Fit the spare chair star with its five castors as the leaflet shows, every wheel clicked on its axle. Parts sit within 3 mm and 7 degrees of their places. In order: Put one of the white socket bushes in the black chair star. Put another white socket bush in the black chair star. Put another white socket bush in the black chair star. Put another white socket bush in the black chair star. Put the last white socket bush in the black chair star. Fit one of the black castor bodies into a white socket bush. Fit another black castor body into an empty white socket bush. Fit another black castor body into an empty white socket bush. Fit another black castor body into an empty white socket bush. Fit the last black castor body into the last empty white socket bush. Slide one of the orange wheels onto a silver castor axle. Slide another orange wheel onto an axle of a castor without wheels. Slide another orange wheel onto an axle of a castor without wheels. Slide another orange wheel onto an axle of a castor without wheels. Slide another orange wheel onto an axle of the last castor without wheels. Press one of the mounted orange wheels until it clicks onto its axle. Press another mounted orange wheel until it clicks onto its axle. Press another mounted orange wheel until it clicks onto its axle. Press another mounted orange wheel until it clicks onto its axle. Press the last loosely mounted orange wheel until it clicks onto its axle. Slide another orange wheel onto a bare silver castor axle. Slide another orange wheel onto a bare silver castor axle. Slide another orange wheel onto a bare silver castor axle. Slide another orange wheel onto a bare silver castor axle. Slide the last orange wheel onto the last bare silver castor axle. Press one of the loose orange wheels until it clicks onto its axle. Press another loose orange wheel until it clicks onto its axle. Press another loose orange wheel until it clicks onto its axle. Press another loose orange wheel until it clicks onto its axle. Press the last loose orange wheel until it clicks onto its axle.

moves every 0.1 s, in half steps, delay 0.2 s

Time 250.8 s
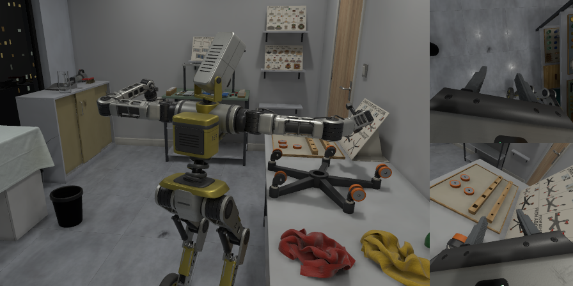C518 R660613666492546588580450533064e613588568 L411616721515593534591500459062e366583643

B500500557
B500500548
R502500499 L501500502 B500500538
B500500527
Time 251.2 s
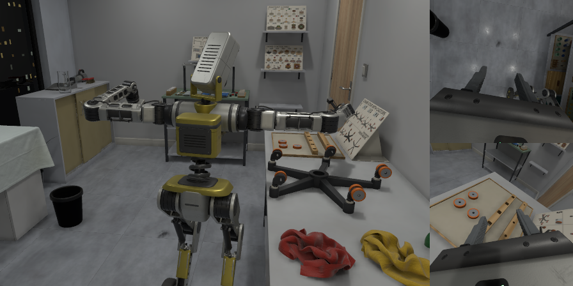C518 R642613702473546585571450550064e617588598 L387616702508593537598500480062e360583614

R503500498 B500500516
R502500496 L503500501 B502500506
B508500500
B519500499
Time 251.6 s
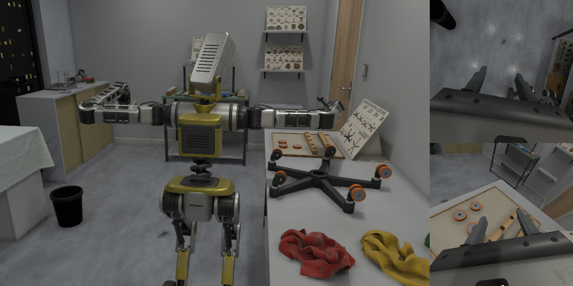C518 R635613713467546583567450555064e617588605 L380616695505593537599500487062e359583608

B531500500
B542500501
B551500501
B558500501
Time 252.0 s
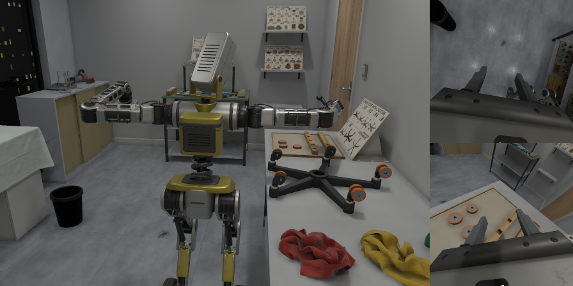C518 R636613722467546583567450554064e619588616 L382616705505593537599500487062e361583620

B563500500
R501500502 B566500500
B566500501
B565500501
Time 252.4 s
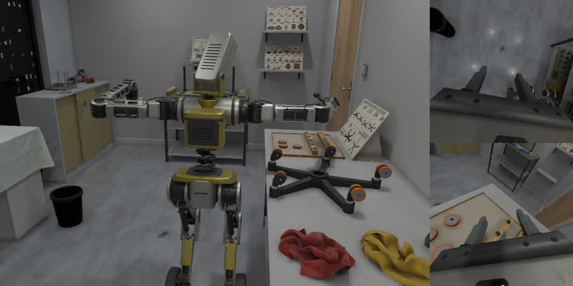C518 R640613747467546583567450555064e622588643 L385616730505593537599500487062e364583646

B561500501
B555500500
B548500500
B539500500
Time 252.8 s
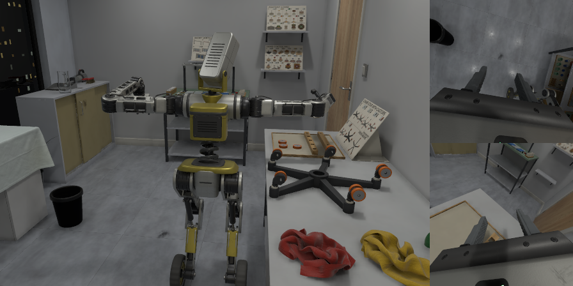C518 R643613775467546582567450555064e626588670 L389616757505593537599500487062e368583672

B529500501
B518500500
hold
B501500495
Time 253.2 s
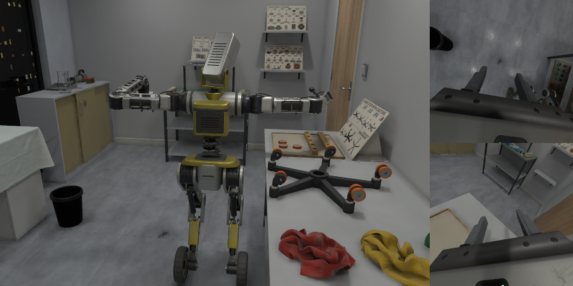C518 R645613791467546582567450555064e628588683 L391616773505593537599500487062e370583685

B499500489
B500500480
R502502499 L501500502 B500500472
L501500502 B501500464
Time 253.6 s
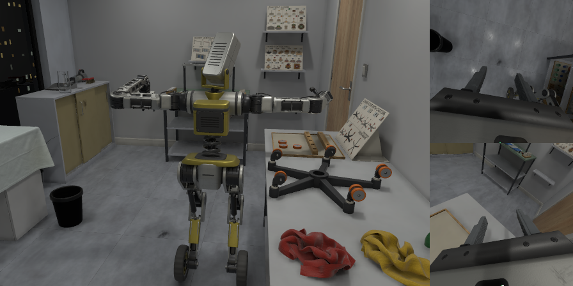C518 R647613788469546583568450553064e628588679 L393616775506593537599500485062e370583689

R500500497500502500500 B501500457
L501500502 B500500451
R502500499 B500500445
B500500439
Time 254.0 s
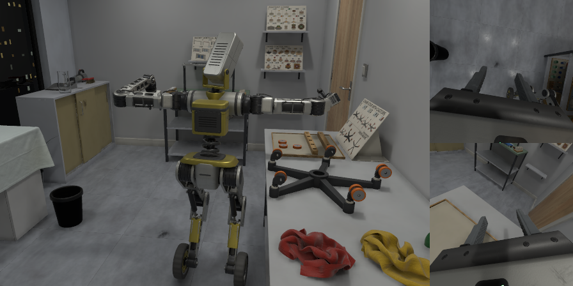C518 R659613770479546586574450545064e627587662 L405616787510593536597500474062e372583705

R501500499 B500500433
B500500428
L500500500 B500500424
L502500501 B500500421
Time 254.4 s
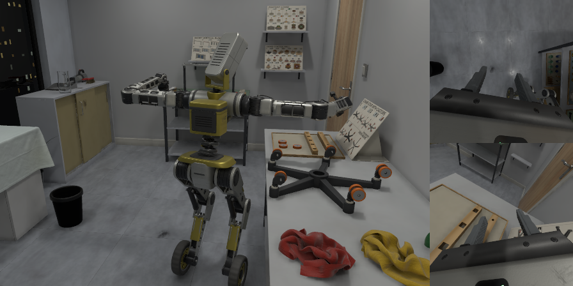C518 R672613742493546589581450532064e623587644 L423616800516593534591500459062e377583723

B500500419
B500500418
B500500416
B500500416
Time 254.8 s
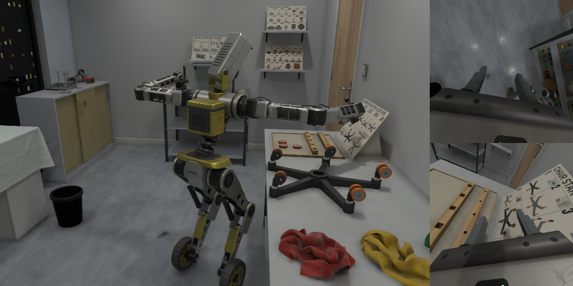C518 R682613693517546587586450509064e607587608 L458616815524593528577500436062e395583756

R501500498 B500500416
B500500418
R500500500 B500500420
B500500423
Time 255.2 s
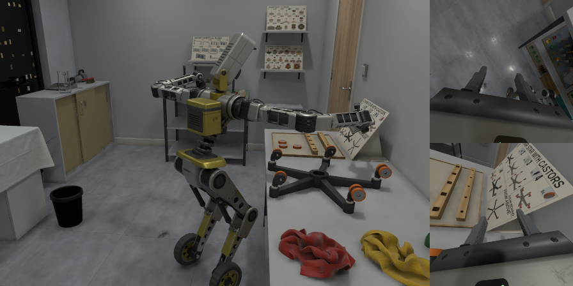C518 R681613652536546581586450490064e592587588 L489616820530593522561500421062e412583774

B500500426
B500500431
B500500436
R500500502 B500500441
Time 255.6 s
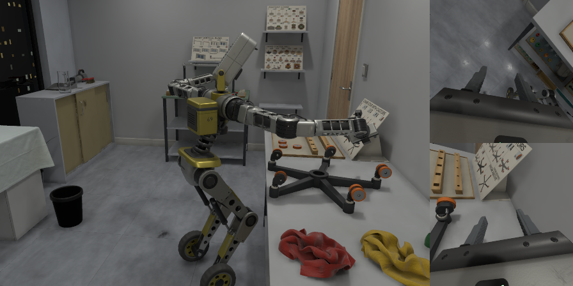C518 R668613605555546570581450468064e562587565 L526616817534593514539500408062e442583794

B500500447
L498500500 B500500454
B500500461
R502500501 B500500468
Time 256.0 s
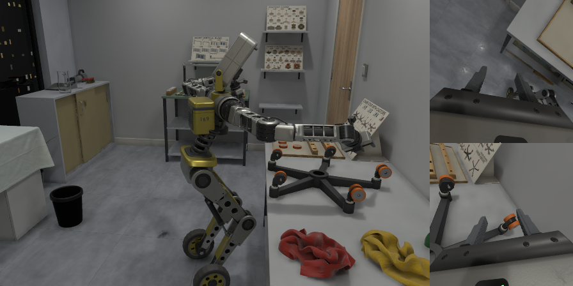C518 R655613580565546560575450456064e547587558 L547616811536593509524500403062e457583800

B500500476
B500500484
R501500504 L498500501 B500500492
hold
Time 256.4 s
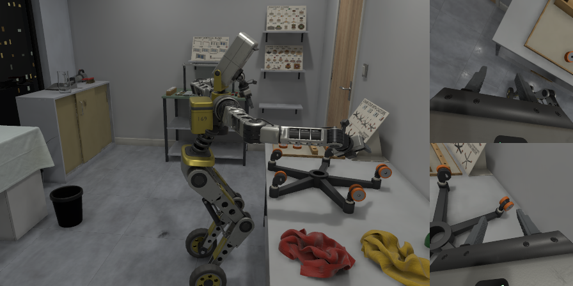C518 R644613565571546553570450449064e535587553 L560616805537593505514500401062e469583803

hold
hold
hold
R496502514497496497504
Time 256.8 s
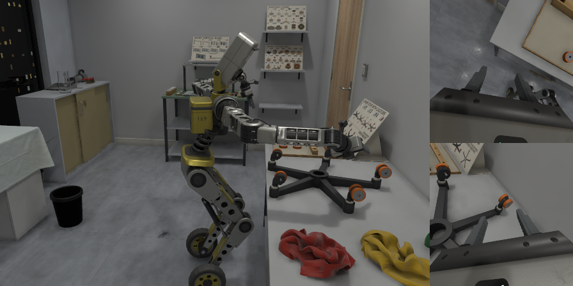C518 R643613563572546552570450448064e534587553 L561616805537593505513500401062e471582803

R491504532492490494500
R483508558484482490500
R477512585477476486500
R470518608470468484500
